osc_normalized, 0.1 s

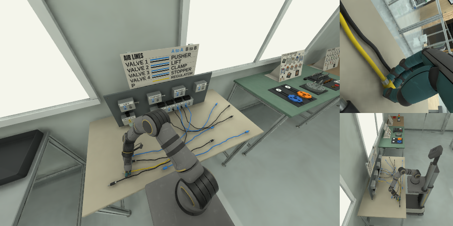R 317 274 14, -2 33 -95, -97 20 9, 9, tips 12 27 104, 21 49 106, 5 49 105. Base. Camera 13 127 759, 64 -28 -72, -40 -92 0

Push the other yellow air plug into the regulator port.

[0.001, -0.001, 0.031, 0.000, 0.000, 0.000, 1.00, 0.000, 0.000, 0.000, 0.000, 0.000, 0.000, 0.000, 0.000, 0.000, 0.000, 0.000, 0.000]
